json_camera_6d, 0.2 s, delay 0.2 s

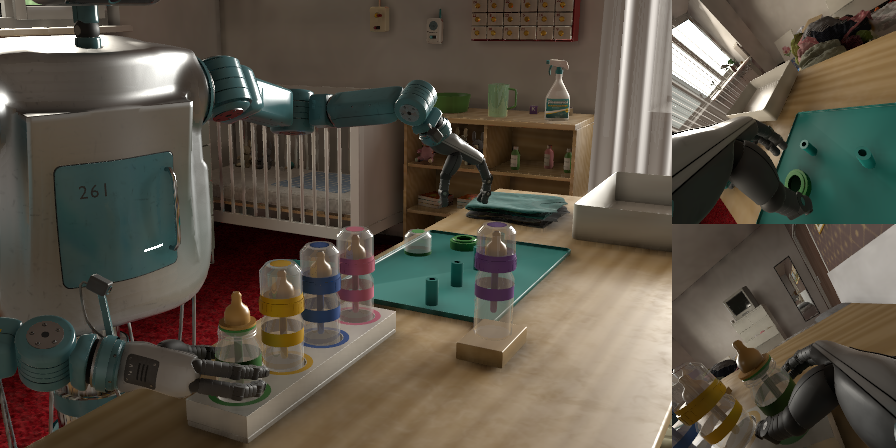R -121 172 987, 75 8 66, 63 19 -75, 73, tips 15 3 124, 21 91 126, 4 90 126. L 258 -51 1625, 1 97 25, -94 9 -34, 72, tips 15 -3 124, 21 -90 126, 4 -90 125. Base. Camera 1291, -1 -97 -25
{"right": {"position": [-0.121, 0.172, 0.987], "rotation": [0.190, -0.978, -0.092, 0.634, 0.193, -0.749], "gripper": 0.073, "thumb": [0.015, 0.003, 0.124], "index": [0.021, 0.091, 0.126], "middle": [0.004, 0.090, 0.126]}, "left": {"position": [0.258, -0.051, 1.625], "rotation": [0.351, 0.233, -0.907, -0.936, 0.095, -0.339], "gripper": 0.072, "thumb": [0.015, -0.003, 0.124], "index": [0.021, -0.090, 0.126], "middle": [0.004, -0.090, 0.125]}, "base": [0.000, 0.000, 0.000]}

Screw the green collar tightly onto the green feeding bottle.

{"right": {"position": [-0.121, 0.172, 0.987], "rotation": [0.189, -0.978, -0.092, 0.634, 0.193, -0.749], "gripper": 0.073, "thumb": [0.015, 0.003, 0.124], "index": [0.021, 0.091, 0.126], "middle": [0.004, 0.090, 0.126]}, "left": {"position": [0.270, -0.009, 1.688], "rotation": [0.373, 0.238, -0.897, -0.928, 0.105, -0.359], "gripper": 0.072, "thumb": [0.015, -0.003, 0.124], "index": [0.021, -0.090, 0.126], "middle": [0.004, -0.089, 0.125]}, "base": [0.000, 0.000, 0.000]}
